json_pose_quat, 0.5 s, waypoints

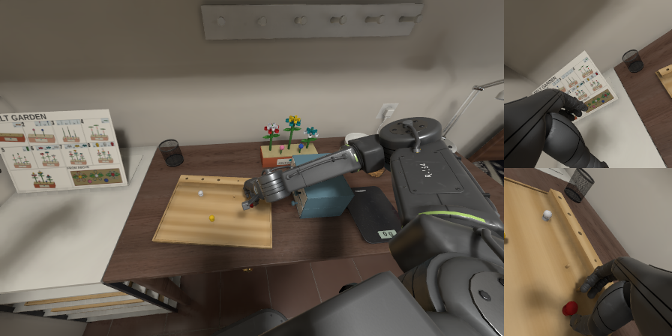R 471 -159 58, 0 0 -100, 99 11 0, 30, tips 13 18 104, 20 60 105, 5 61 105, -8 34 56, -18 33 50. L 459 336 353, 0 0 -100, -100 0 0, 81, tips 13 10 103, 18 -89 104, 3 -90 105, -11 -90 102, -24 -88 86. Base. Head -21 46. Camera 128 -28 594, 65 -25 -72, -35 -93 0
{"right": {"position": [0.471, -0.159, 0.058], "rotation": [0.002, 0.668, 0.744, 0.000], "gripper": 0.030, "thumb": [0.013, 0.018, 0.104], "index": [0.020, 0.060, 0.105], "middle": [0.005, 0.061, 0.105], "ring": [-0.008, 0.034, 0.056], "little": [-0.018, 0.033, 0.050]}, "left": {"position": [0.459, 0.336, 0.353], "rotation": [0.001, 0.707, -0.707, 0.000], "gripper": 0.081, "thumb": [0.013, 0.010, 0.103], "index": [0.018, -0.089, 0.104], "middle": [0.003, -0.090, 0.105], "ring": [-0.011, -0.090, 0.102], "little": [-0.024, -0.088, 0.086]}, "base": [0.000, 0.000, 0.000], "head": [-0.363, 0.800]}

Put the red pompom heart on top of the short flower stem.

{"right": {"position": [0.472, -0.158, 0.023], "thumb": [0.013, 0.019, 0.104], "middle": [0.005, 0.060, 0.105], "ring": [-0.008, 0.034, 0.055], "little": [-0.017, 0.033, 0.050]}}
